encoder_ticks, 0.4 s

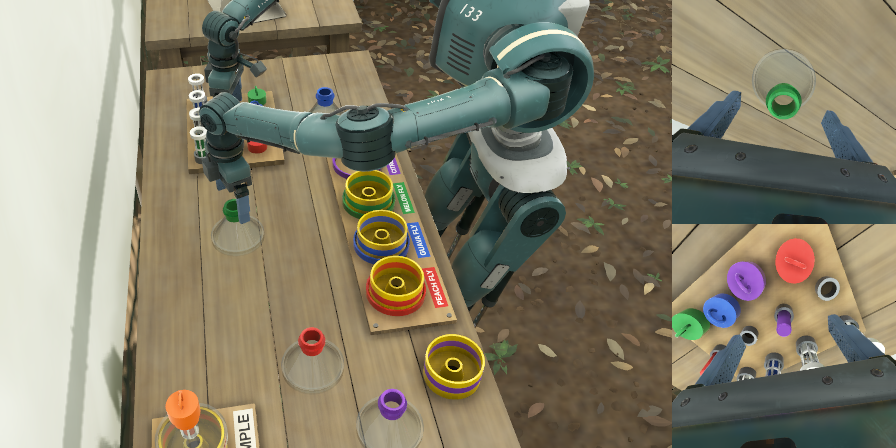R joints 86 33 -103 71 -89 75 -122, 560 -220 95, 1 -1 -100, 34 94 0, 102. L joints 87 16 -103 61 -86 76 -114, 574 101 107, 1 0 -100, -35 94 0, 99. Torso joints 447. Base. Camera 541 1125 1053, -12 -69 -71, -99 17 0
3032,2425,873,2860,1040,2897,666,102,3039,2226,877,2743,1068,2918,746,99,447,0,0,2048

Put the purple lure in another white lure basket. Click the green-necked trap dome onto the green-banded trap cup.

3018,2420,871,2851,1035,2884,663,48,3000,2212,867,2712,1052,2883,735,59,447,0,0,2048
